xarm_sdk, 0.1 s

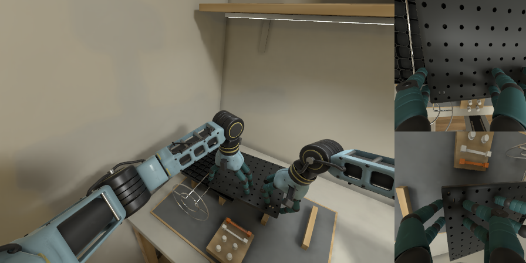R 557 -53 988, 10 27 -96, 15 95 28, 32, tips 19 -36 131, 19 12 127, -19 12 127, -19 -36 131. L 580 84 988, 3 -13 -99, -17 -98 12, 112, tips 19 64 131, 19 -65 131, -19 -65 131, -19 64 131. Base. Head 21 34. Camera 138 32 1485, 77 30 -57, 36 -93 0
right.set_servo_cartesian([557.3, -53.1, 988.0, 163.5, 3.0, 169.9])
right.set_gripper_position(240)
right.move_thumb(18.6, -35.7, 130.6)
right.move_index(18.6, 12.1, 126.7)
right.move_middle(-18.6, 12.0, 127.0)
right.move_ring(-18.6, -35.7, 131.1)
left.set_servo_cartesian([580.2, 84.1, 987.6, 173.1, -2.7, -9.6])
left.set_gripper_position(850)
left.move_thumb(18.6, 64.0, 131.0)
left.move_index(18.6, -65.1, 130.8)
left.move_middle(-18.6, -65.2, 130.6)
left.move_ring(-18.6, 64.1, 130.7)
base.move(0.0, 0.0, 0.0)
head.move(21.2, 34.3)

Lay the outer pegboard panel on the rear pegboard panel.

right.set_servo_cartesian([559.7, -36.7, 990.4, 162.4, 3.1, 170.0])
right.move_thumb(18.6, -26.7, 130.6)
right.move_index(18.6, 22.1, 129.7)
right.move_middle(-18.6, 22.0, 130.0)
right.move_ring(-18.6, -24.7, 130.1)
left.set_servo_cartesian([581.6, 83.5, 987.9, 172.2, -2.9, -10.0])
left.set_gripper_position(743)
left.move_thumb(18.6, 64.5, 131.0)
left.move_index(18.6, -43.1, 135.7)
left.move_middle(-18.6, -41.2, 135.9)
left.move_ring(-18.6, 64.0, 130.8)
head.move(21.1, 34.4)
